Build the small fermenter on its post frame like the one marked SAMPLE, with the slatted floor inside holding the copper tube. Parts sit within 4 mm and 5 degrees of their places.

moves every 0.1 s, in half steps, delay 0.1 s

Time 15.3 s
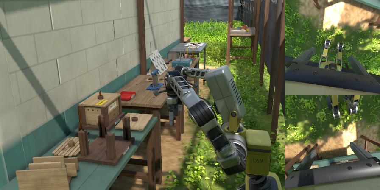C517 R552642655500600500472500404110e612610687 L533633585500600500528500596110e553599519

hold
R500494500 L500494500
R500480500e500482500 L500480500e500482500
R500464500e500464500 L500464500e500464500
R500454500e500456500 L500454500e500456500
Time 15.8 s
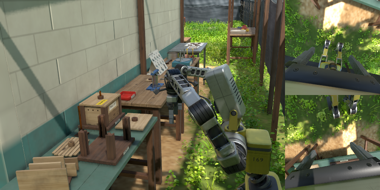C517 R552639655500600500472500404110e612608687 L533630585500600500528500596110e553597519

R500450500e499456498 L500450500e501458502
R500456500e499458498 L500456500e501460502
R500464500e500462500 L500464500e500462500
R500476500e501466504 L500474500e497464495
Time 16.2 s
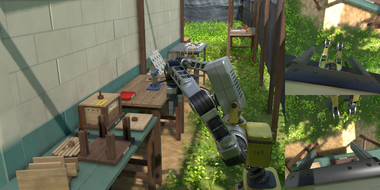C517 R552629655500600500472500404110e612598687 L533619585500600500528500596110e553588519

R500490500e501480504 Le497478495
hold
hold
hold
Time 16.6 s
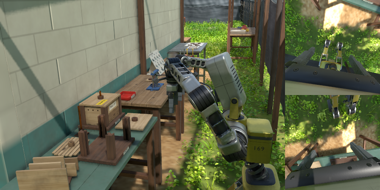C517 R552627655500600500472500404110e612594687 L533617585500600500528500596110e553583519

hold
B500500501
B503500508
L500500500 B507500519
B512500531
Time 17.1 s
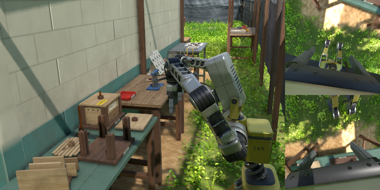C517 R550626654500600500474500404110e611594687 L532617584500600500526500596110e553583518

B516501542
R498500499 L499500498 B519501551
B522501559
R499500498 B525501566
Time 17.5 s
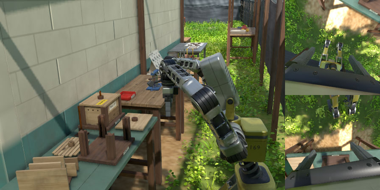C517 R533627645500600500487500401110e591594687 L525617573500600500513500599110e554583512

B527502572
B528502575
B528502576
B528502576
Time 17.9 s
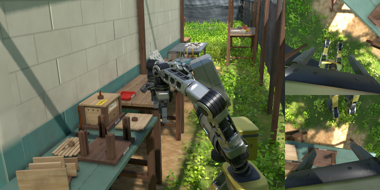C517 R508627626500600500510500400110e557594681 L517617555500600500491500600110e559583502

B527502574
B525502570
B523502563
B521501555
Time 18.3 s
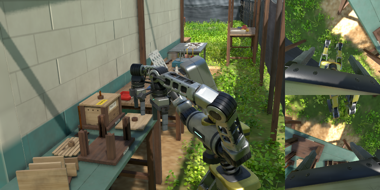C517 R489627603500600500531500405110e523594666 L513617535500600500469500595110e566583492

B517501547
B513500537
B509500526
R501500502 B505500514
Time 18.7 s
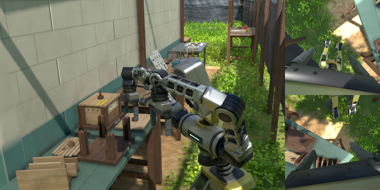C517 R480627587500600500544500410110e504594653 L513617523500600501456499590110e572583487

R501500504 L499500502
hold
hold
hold
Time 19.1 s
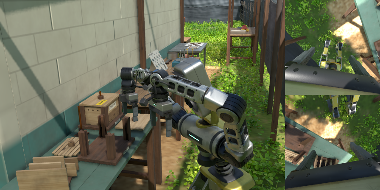C517 R479627586500600500545500411110e501594651 L513617522500600500455500589110e573583487

hold
R499488502501508498500
R494476507501516496500e496500493
R479470523502530492500e489506495
R464470539503544490500
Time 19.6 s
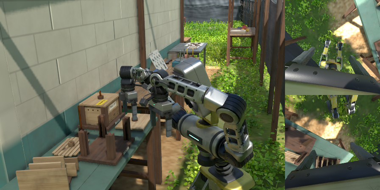C517 R479624586501600500540500408110e501594650 L513617522500600500455500589110e573583487

R451480553503552488500
R443494559503556488460e500506508
R441506560501556488500e505502510
R441512558500556487500e504502509
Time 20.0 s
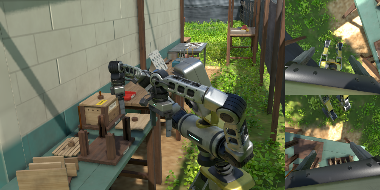C517 R468620597510599500503500400110e499595651 L513617522500600500455500589110e573583487

R442516556498556487500e497508510
R442520556495556488500e491514510
R442524556495556488500e486520511
R441524554495554490500e482524511
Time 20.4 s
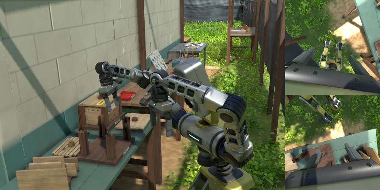C517 R455623609519598491460500408070e499597653 L513617521500600500455500589110e573583487

R441526554492554491500e477532514
R441530554492556491500e475538514
R441532552492556491500e473544513
R440532549490556493500e473546513
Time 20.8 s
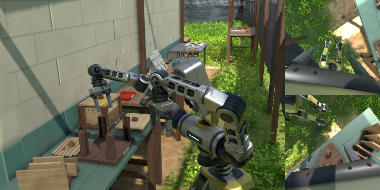C517 R442629621520595477426500433070e494604656 L513617522500600500455500589110e573583487

R439532551489556495500e478542512
R439534551488556497500e480538511
R437536551488556497500e484534504
R437536551486556498500
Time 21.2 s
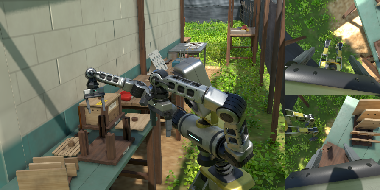C517 R429636633512592462404500471070e489614658 L513617522500600500455500589110e573583487

R437538551487556500500
R437540552487556502500
R437540551487556502500
R437542551489556503500
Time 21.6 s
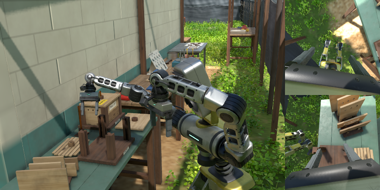C517 R415645644493587451401500514070e486620659 L513617522500600500455500589110e573583487

R437542552490556505500
R436544554490556507500
R439546553489556509500
R441548554489556509500
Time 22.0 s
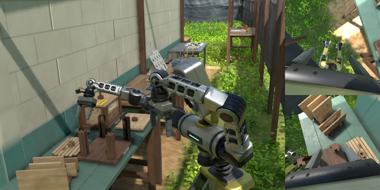C517 R401654656469582452416500554070e485626661 L513617522500600500455500589110e573583487

R441550554491556510500
R441552554492556512500
R445554553494556513500
R448556551496556513500
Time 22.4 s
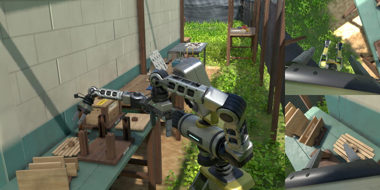C517 R388665668445575464446501584070e487633666 L513617521500600500455500589110e573583487

R448560549496556513500e502532507
R453564549498556514500e494532500
R457568546500556515500e490528493
R464570539500556513500e481528480
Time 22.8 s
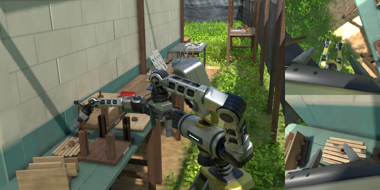C517 R377679680428568490486500599070e487639668 L513617522500600500455500589110e573583487

R472572531503554511500e477528472
R481570524503548511500e474526467
R490552514502534509500e479518471
R496532505502522507500e485508481
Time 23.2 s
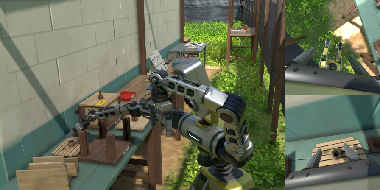C517 R371694687424561521526500596070e482645662 L513617522500600500455500589110e573583487

R500514500501512502500e491502489
R499506498e497502495
hold
R500500500
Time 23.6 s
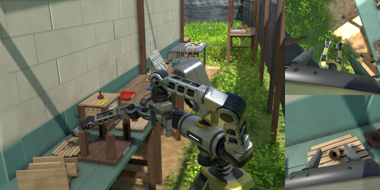C517 R371698688425559529536500593070e480647659 L513617522500600500455500589110e573583487

hold
hold
hold
R498512499499500502500
R497528497
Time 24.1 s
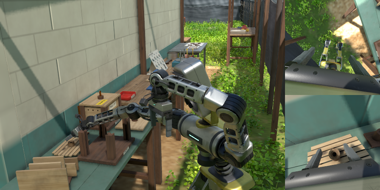C517 R371698688425559529536500593070e480647659 L513617522500600500455500589110e573583487

R497542497
R498548499
R498544499
R500532500
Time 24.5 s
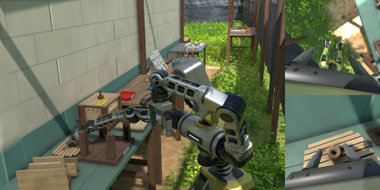C517 R370707688424559529536501593070e479652656 L513617522500600500455500589110e573583487

R500518500
hold
hold
R502498501500500500460
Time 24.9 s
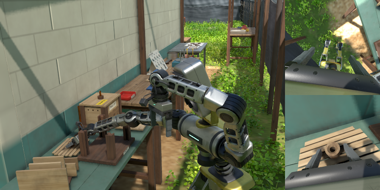C517 R370711688424559529536500593070e478657654 L513617522500600500455500589110e573583487

R502500501500500500460
R500500500500500500460
R498500499500500500460
hold
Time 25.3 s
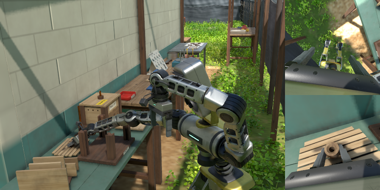C517 R370711688424559529536500593041e478656654 L513617522500600500455500589110e573583487

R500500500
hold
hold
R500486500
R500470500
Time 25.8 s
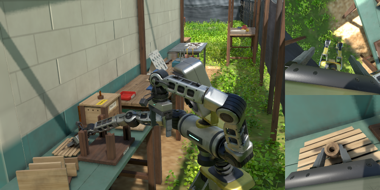C517 R370711688424559529536500593041e478657654 L513617522500600500455500589110e573583487

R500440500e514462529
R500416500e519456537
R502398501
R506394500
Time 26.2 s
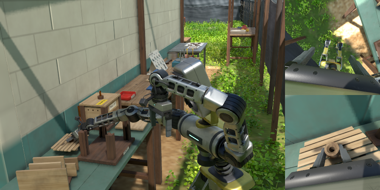C517 R370699688425559529536500593041e480649659 L513617522500600500455500589110e573583487

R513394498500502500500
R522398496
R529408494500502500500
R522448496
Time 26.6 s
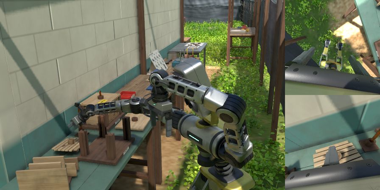C517 R373676687425559530537500593000e486639667 L513617522500600500455500589110e573584487

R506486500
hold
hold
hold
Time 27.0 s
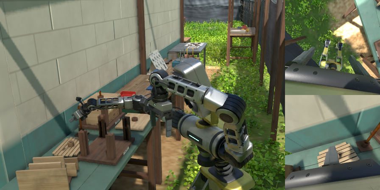C517 R376670687425559530538500593000e489637670 L513617522500600500455500589110e573584487

R498510501500498500540
R494522500501496502540
R489540501501492504540
R485560502503488505540
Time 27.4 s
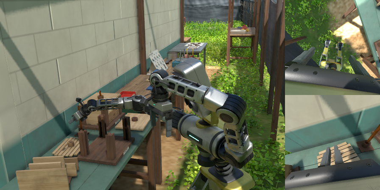C517 R375672687424558529536500593028e489638670 L513617522500600500455500589110e573584487

R480576503502486507530
R480582498502484507500
R484578499502484507500
R485566500502486507500
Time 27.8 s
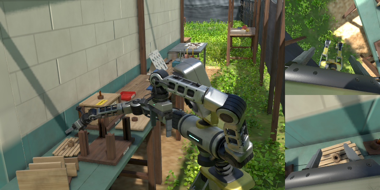C517 R371687687419554522526500596070e486644667 L513617522500600500455500589110e573584487

R492546500501490504500
R496528499501494502500
R500512500
hold
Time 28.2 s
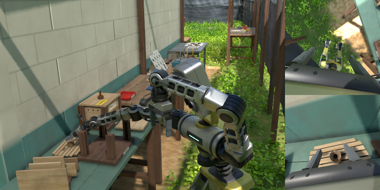C517 R369698687415551516519500598070e484651664 L513617522500600500455500589110e573584487

hold
hold
hold
R501514502
R501528502
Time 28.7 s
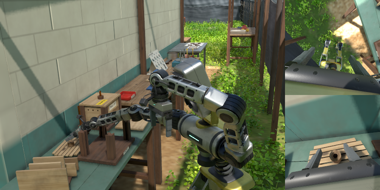C517 R369699687415551516519500598070e484651664 L513617522500600500455500589110e573584487

R500540500499500502500
R499546498
R500544500
R500534500
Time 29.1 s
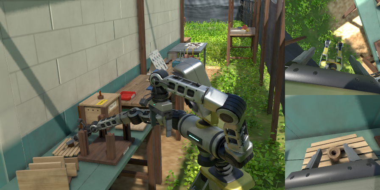C517 R369706687415550516519500598070e483657662 L513617522500600500455500589110e573584487

R500518500
hold
hold
R500500500498500499460
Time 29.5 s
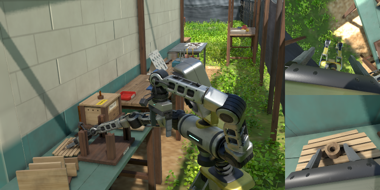C517 R369711687415550516519500598070e482661659 L513617522500600500455500589110e573584487

R500500500498500499460
R500500500500500500460
R500500500500500500490
R500500500500500500490
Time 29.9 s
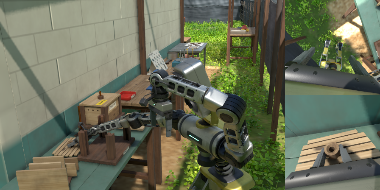C517 R369711687415550516519501598042e482661659 L513617522500600500455500589110e573584487

R500500500500500500490
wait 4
R500484500
R500466500
R500436500
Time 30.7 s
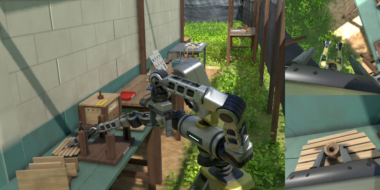C517 R369709687415551516519500598042e482660660 L513617522500600500455500589110e573584487

R500414500
R501398502
R502392501
R504390499500502500500
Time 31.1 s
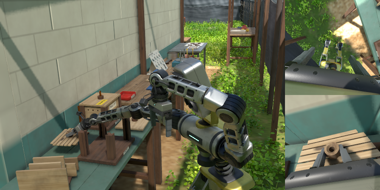C517 R369690687415551516519500598042e485649666 L513617522500600500455500589110e573584487

R509390498e520456518
R522394496499504502500
R540400491499504502500
R562414489499504502500
